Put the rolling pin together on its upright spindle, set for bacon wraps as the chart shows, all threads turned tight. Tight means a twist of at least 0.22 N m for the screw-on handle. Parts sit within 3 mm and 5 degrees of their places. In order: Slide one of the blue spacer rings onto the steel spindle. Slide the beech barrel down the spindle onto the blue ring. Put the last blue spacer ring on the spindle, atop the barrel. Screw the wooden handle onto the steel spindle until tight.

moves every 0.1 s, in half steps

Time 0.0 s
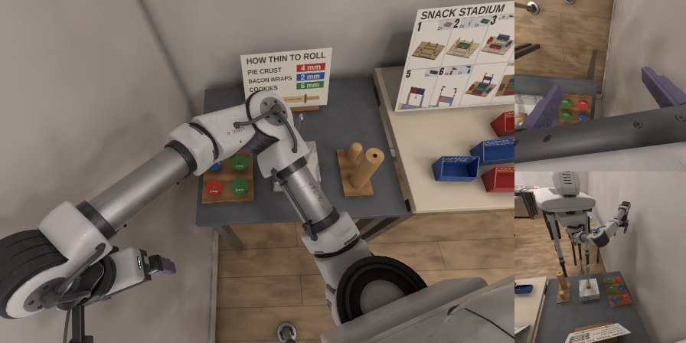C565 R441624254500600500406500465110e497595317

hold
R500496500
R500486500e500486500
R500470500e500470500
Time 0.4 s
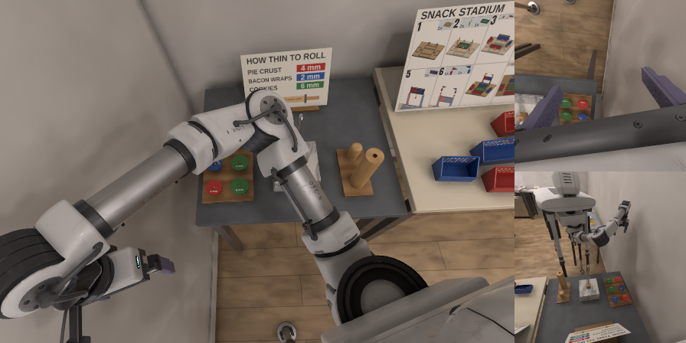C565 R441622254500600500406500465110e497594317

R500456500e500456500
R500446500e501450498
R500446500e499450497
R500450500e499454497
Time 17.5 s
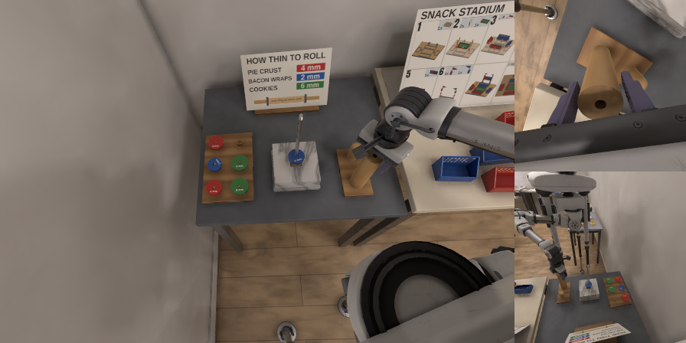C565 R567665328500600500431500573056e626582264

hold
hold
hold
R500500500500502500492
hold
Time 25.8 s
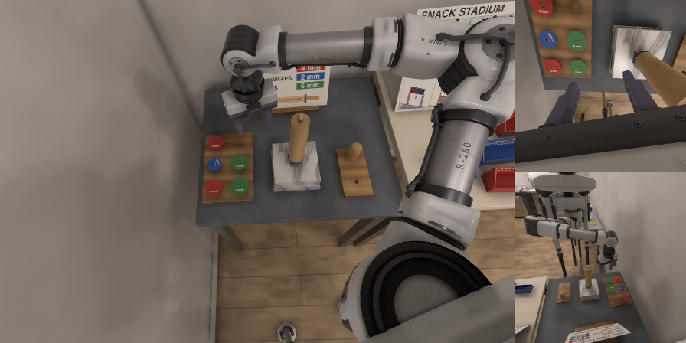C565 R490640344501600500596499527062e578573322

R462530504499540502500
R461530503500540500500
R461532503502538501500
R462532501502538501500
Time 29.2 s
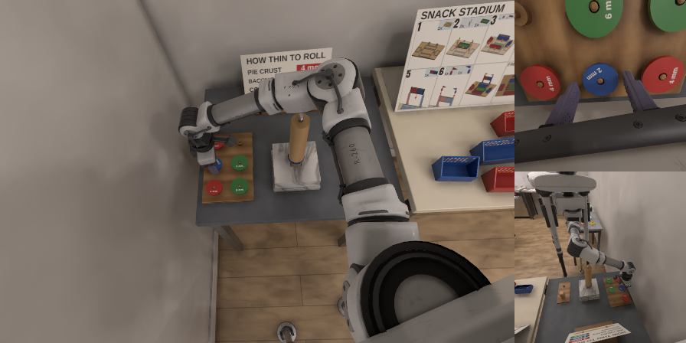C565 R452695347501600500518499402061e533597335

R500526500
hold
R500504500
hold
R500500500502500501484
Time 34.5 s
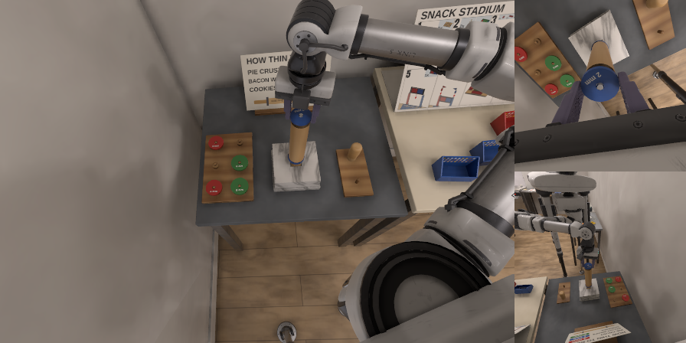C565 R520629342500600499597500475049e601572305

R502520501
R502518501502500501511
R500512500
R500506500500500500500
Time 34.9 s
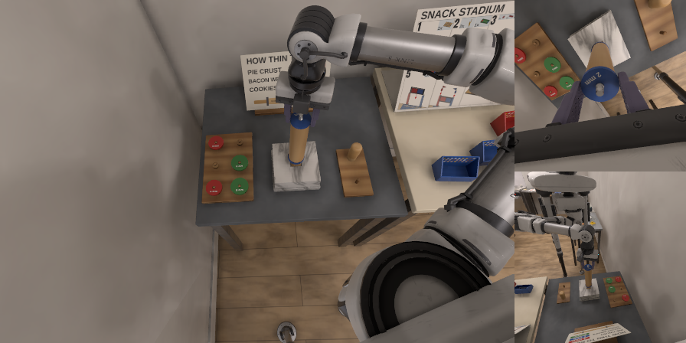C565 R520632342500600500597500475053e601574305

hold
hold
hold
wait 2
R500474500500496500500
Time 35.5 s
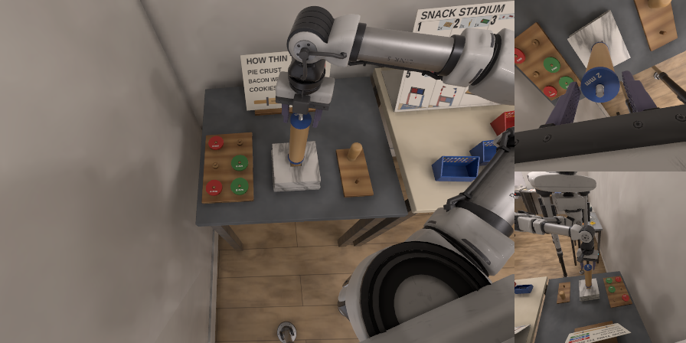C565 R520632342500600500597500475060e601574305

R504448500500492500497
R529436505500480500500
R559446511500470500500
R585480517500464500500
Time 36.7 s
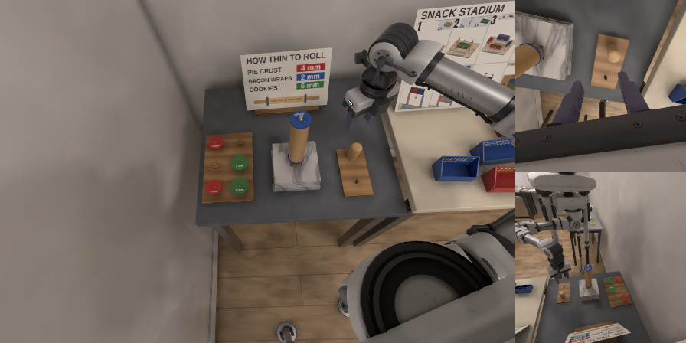C565 R560650349500600500589500546049e620594284

R543602507501460498500
R533602505501462498500
R525594503500466500500
R516572503500474500500
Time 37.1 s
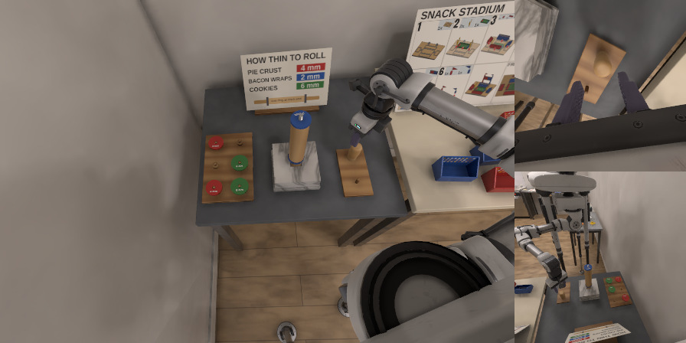C565 R566670350500600499574501567049e622604281

R510546503500482500500
R504522502
hold
R500500500
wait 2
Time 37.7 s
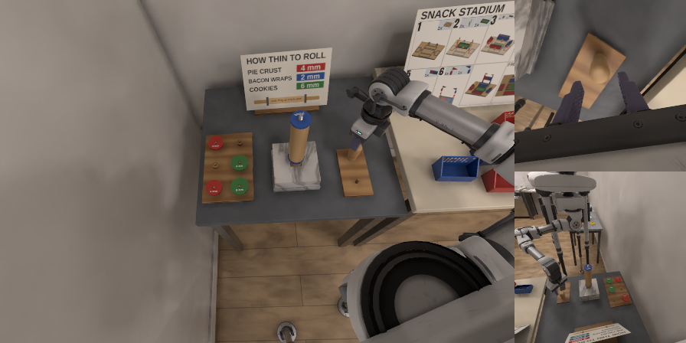C565 R567674351500600500570500571049e622607280

R498516499500500500496e498518499
R499532497e499522497
R499546497e498522499
R500548500e498522499
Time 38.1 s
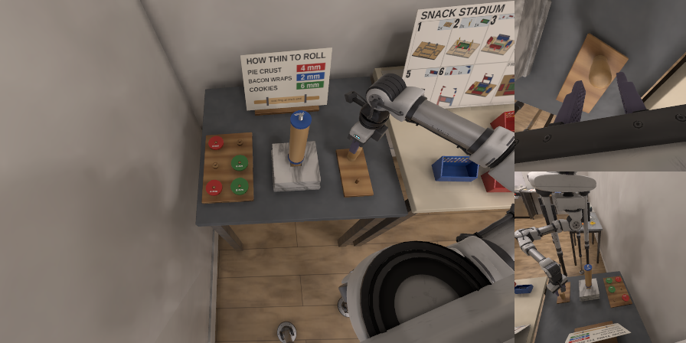C565 R567680350500600500570500571045e622610280

R500550500e496528500
R500548500
R500542500
R500530500
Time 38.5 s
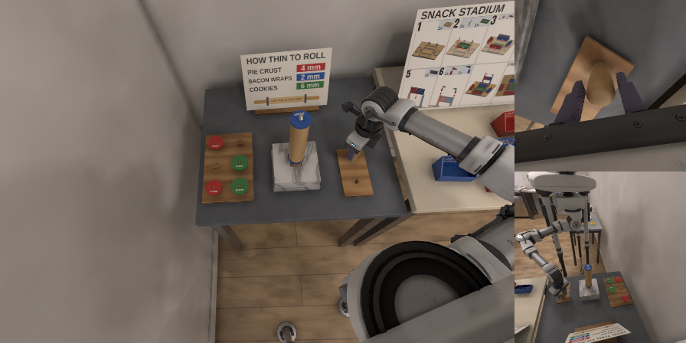C565 R566689350500600500570501571045e621615280

R500516500
hold
hold
R500498500501500498483
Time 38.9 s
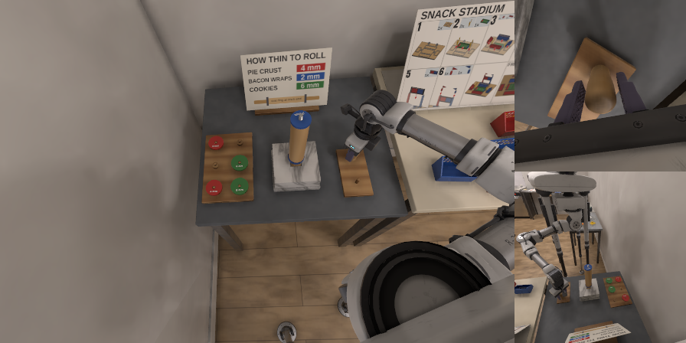C565 R566691350500600500570500571045e620616280

hold
R500500500
hold
hold
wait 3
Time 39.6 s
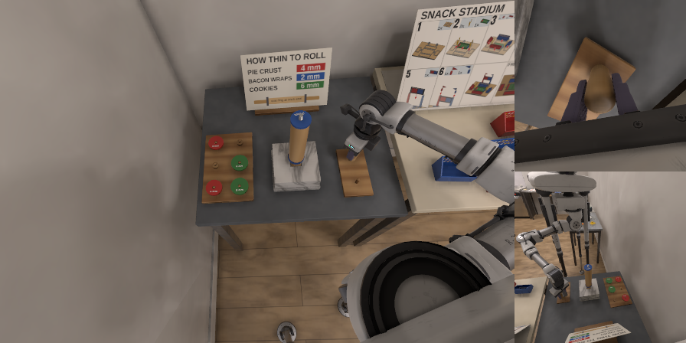C565 R566691350500600500570500571033e620616281

R497480501500494500500
R494456499500486500500
R481430498500476500500
R471416495500466500500
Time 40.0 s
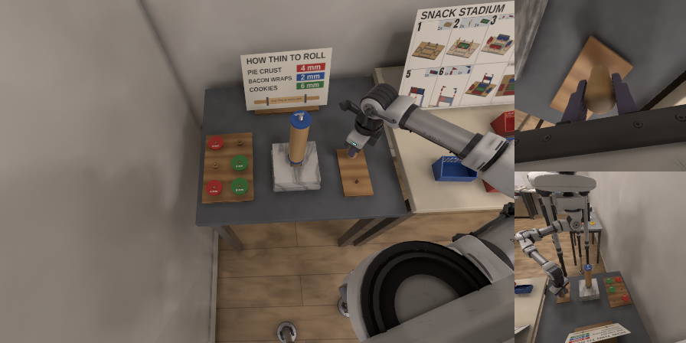C565 R565683350500600500563500577033e621611281

R465410494499462502500
R463410493499460502500e494458517
R461412494500460500500e493460519
R461412494500460500500e491460524
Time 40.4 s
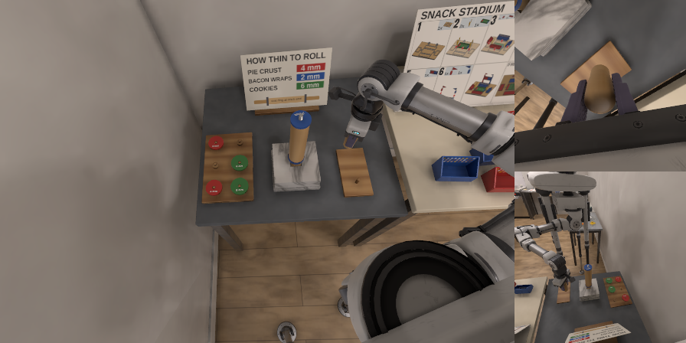C565 R558665349500600501539499592033e620602285

R459414493498460499500
R459412493500460500500
R457414493500462500500
R457414493499462502500
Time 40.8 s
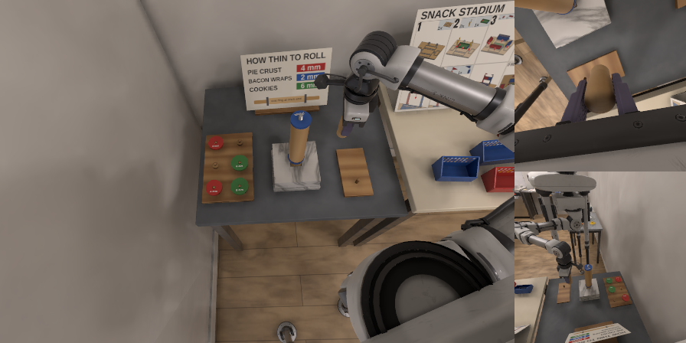C565 R549647347500600501512499599033e617593289

R455414492497460501500
R455416492498460499500
R451416492500460500500
R451418492500462500500e470448525
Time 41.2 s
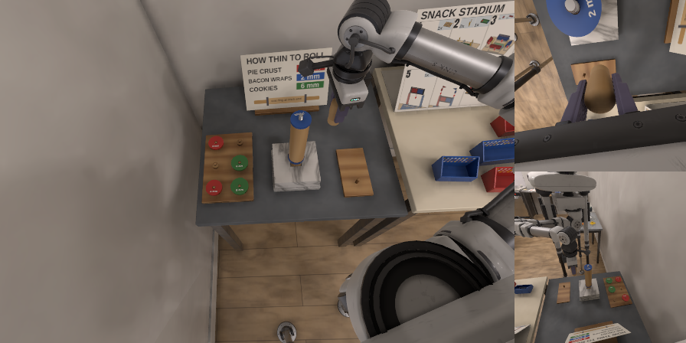C565 R540629346500600500483500599033e612584295

R449424491500464500500e465434521
R449434491500466500500e465444521
R457456493499474502500e473468520
R469480496499482502500
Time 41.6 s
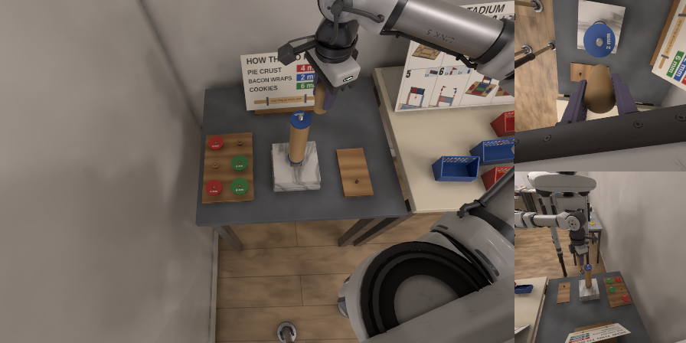C565 R530616344500600500460500592033e606573300

R483496498
R494500499
R500500500500500500500
hold
hold
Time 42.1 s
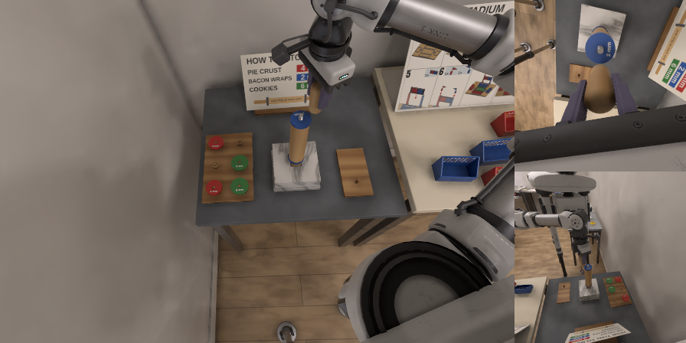C565 R528615344500600500457500590033e605573301

R484500497
R468502493
R460508492
R466514492
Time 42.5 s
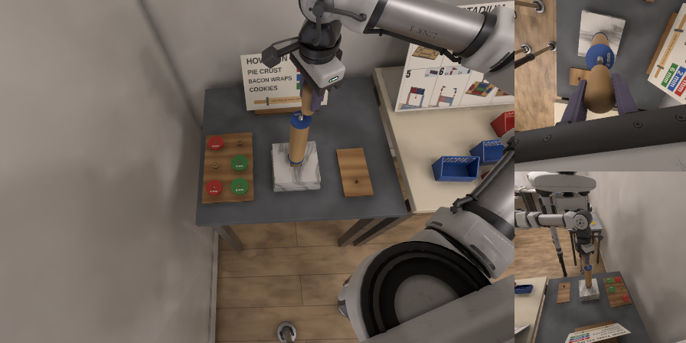C565 R523616343500600500457500590033e602572304

R482514496
R495512497
R500512500
R500516500
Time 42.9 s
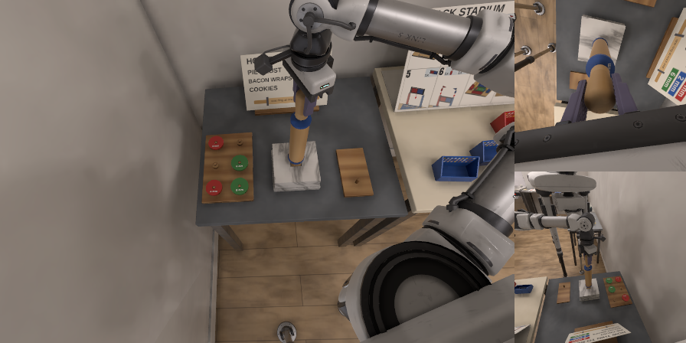C565 R520619342500600500457500590033e601573305

hold
hold
hold
R500500500500460500500
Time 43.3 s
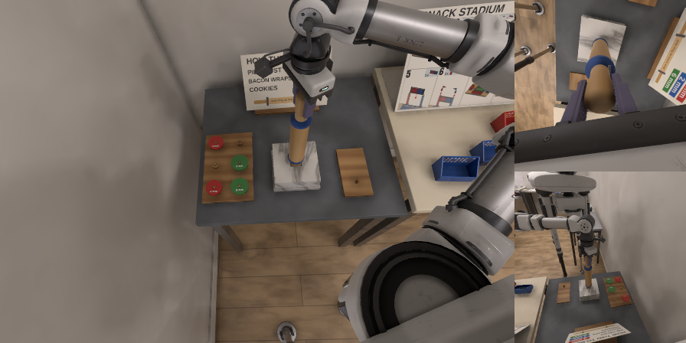C565 R520620342500600500457500590033e601574306

R500500500500420500500
R500500500500402500500e499514506
R500500500500402500500e500500500
R500500500501400498500
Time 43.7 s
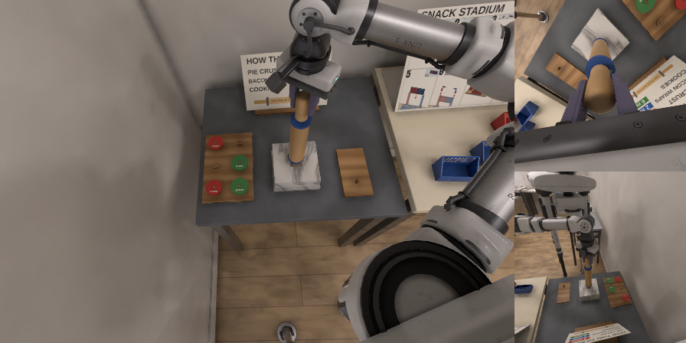C565 R520620342500600500413500549033e601577307

R500500500500400500500e498496499
R500500500500400500500e499492497
R502498501500400500500e500500500
R500500500500400500500e500500500
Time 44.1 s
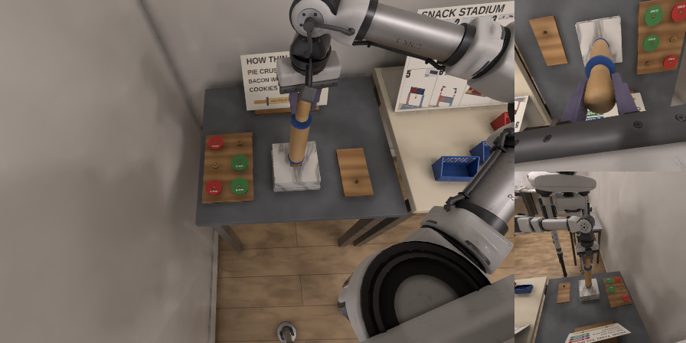C565 R520620342500600500402500479033e601577307

R500500500501400498500e499502502
R500500500501400498500
R500500500500406500500
R500506500498440499500
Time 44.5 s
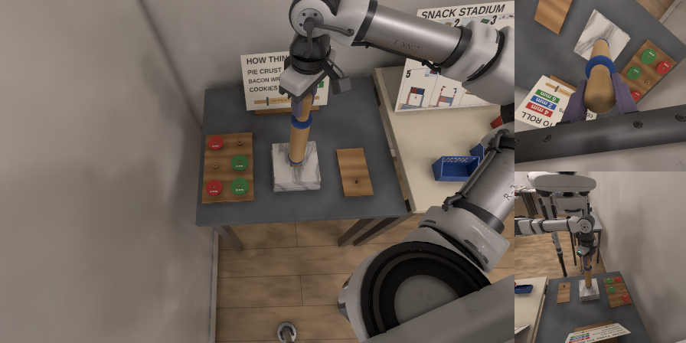C565 R520620342500600500438500421033e601581308

R500510500500484500500
R500508500500542500500
R500504500500588500500e504468487
R502504501500614500500
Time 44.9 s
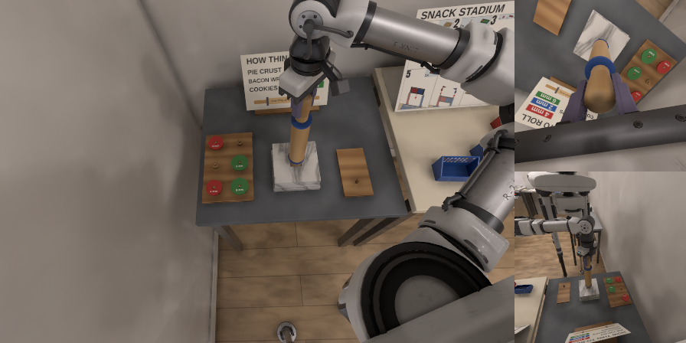C565 R520621342500600500424500435033e601579308

R502504501500620500500
R502504501500620500500
R500504500500620500500e501474489
R500504500501620498500
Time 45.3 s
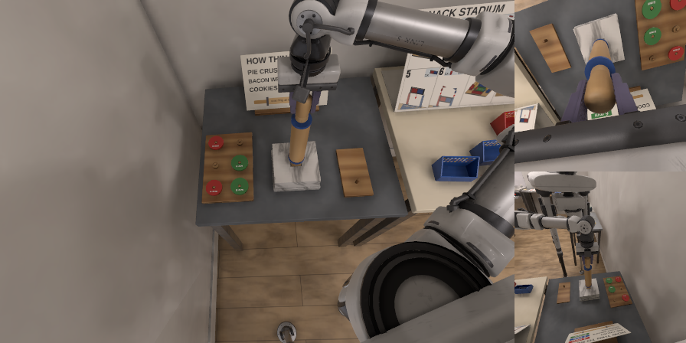C565 R520621342500600499401500512033e601572305

R500504500501620498500
R502504501502620501500e500484491
R502504501502620501500e501492494
R502504501500620500500e502506501
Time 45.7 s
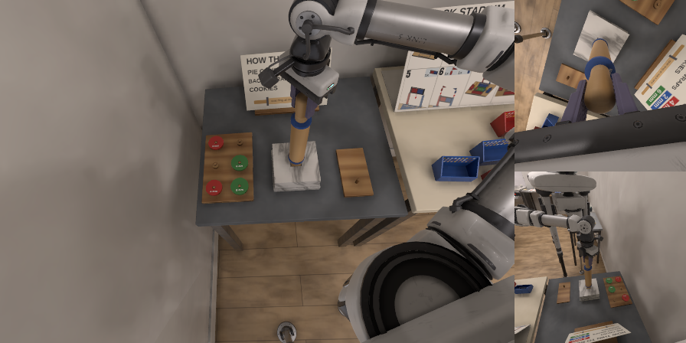C565 R520621342500600500442500582033e600568303

R502504501500620500500e501498498
R500504500500618500500e499494497
R500504500500618500500e501506503
R499504502503620499500e502504501
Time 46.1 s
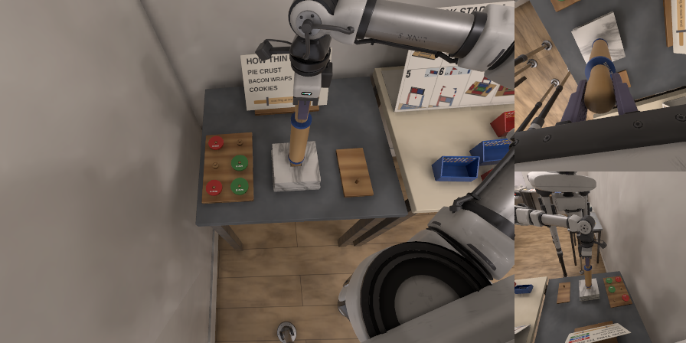C565 R520621342500600499522501598033e600568303

R499504502503620499500e503510504
R502504501502620501500
R502504501502620501500e499496497
R502504501500620500500e499496497
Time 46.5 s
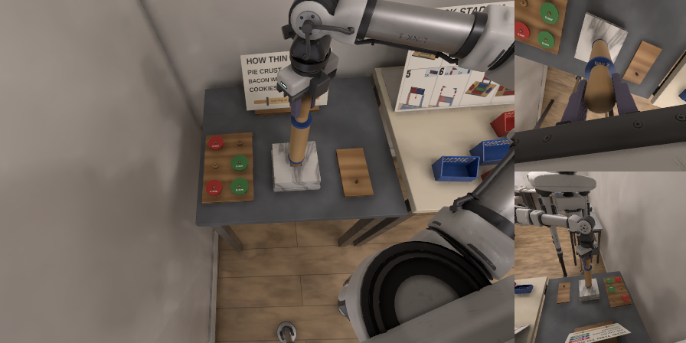C565 R520621342500600500587500549033e601567303

R499504502501618498500e498504504
R501504503501618498500e499500502
R502504501501618498500e501504503
R502504501500620500500e501498498
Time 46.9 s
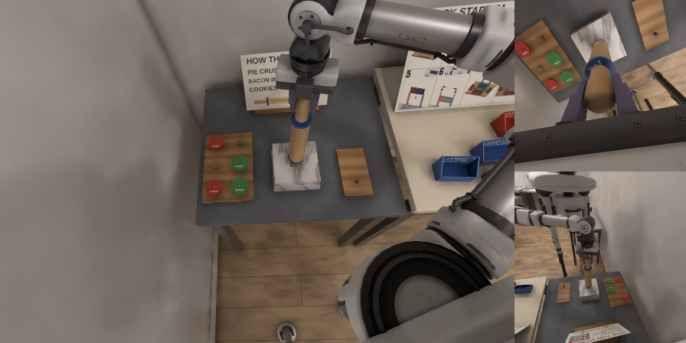C565 R520621342500600500595500469033e600568303

R500504500500620500500e500502500
R502504501501620498500e500500500
R501504503501618498500
R501504503500618500500e499484493
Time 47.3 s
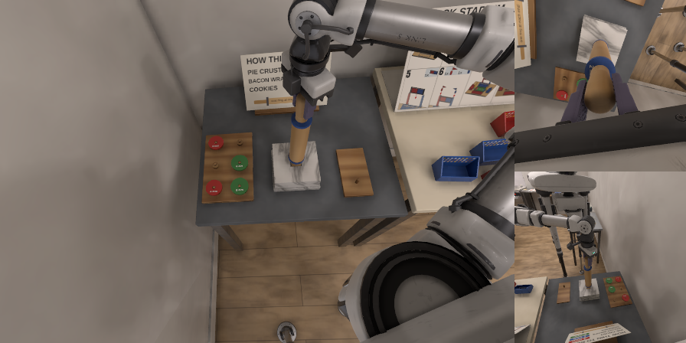C565 R520621342500600500541499409033e600567303

R500504500502612501500e500494496
R500504500502574501500
hold
R502504501500506500500
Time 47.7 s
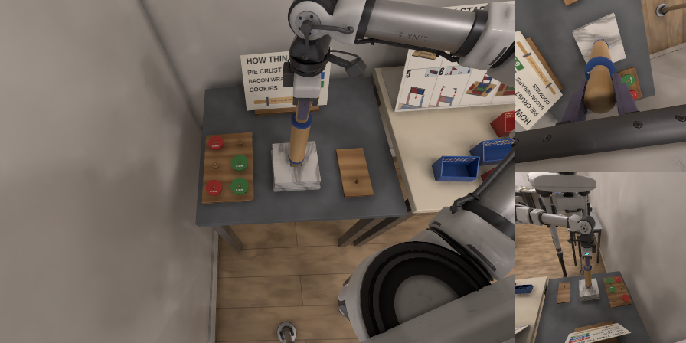C565 R520621342500600500489500401033e600565302

hold
R501504503500500500513
R502504501500502500500
R500504500500496500500
R500504500500458500500
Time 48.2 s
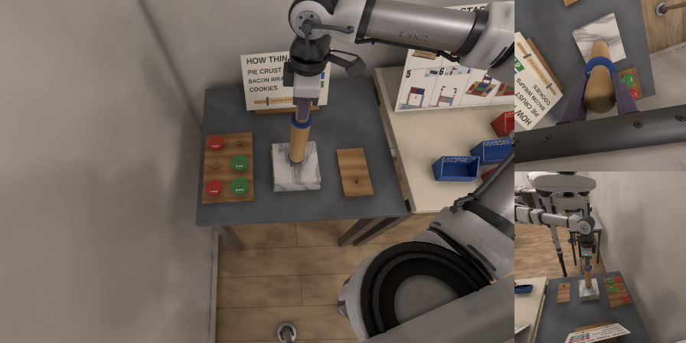C565 R520621342500600499489499401033e600565302

R500504500500414500500
R500502500500388500500
R500500500500382500500e504548520
R500500500500382500500
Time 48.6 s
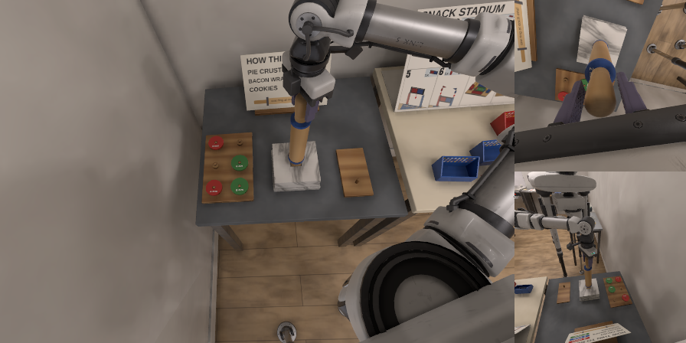C565 R520622342500600499556499417046e601573305

R500500500500384500500
R500500500500384500500e500512504
R500500500500382500500e499504502
R500500500502382501500e502496496
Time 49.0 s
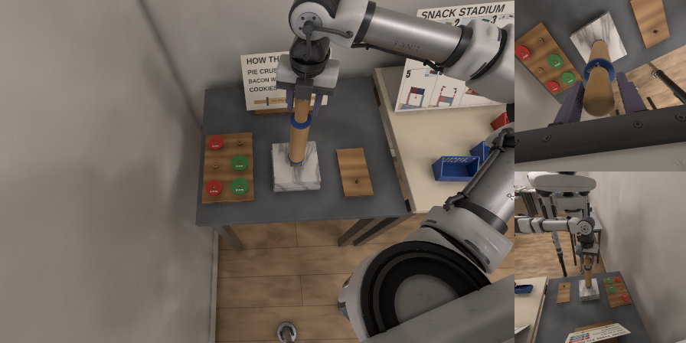C565 R520622342500600499599500485046e601578307

R500502500502382501500e501500498
R500500500500384500500
R500500500500384500500e500500500
R499500502500382500500
